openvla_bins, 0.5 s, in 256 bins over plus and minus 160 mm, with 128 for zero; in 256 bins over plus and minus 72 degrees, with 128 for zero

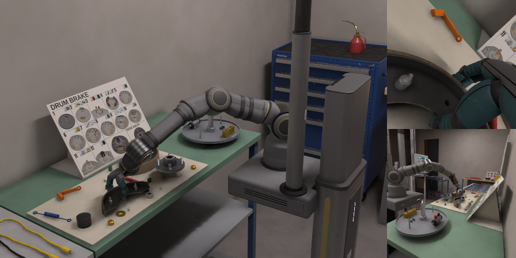R -251 220 1580, 3 92 38, -77 -22 60, 39, tips 13 14 104, 20 66 105, 5 66 106. Base. Camera 1689, -3 -92 -38

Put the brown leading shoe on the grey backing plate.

133 98 127 127 123 126 72 129 133 127 128 125 128 128 125 127 128 128 128
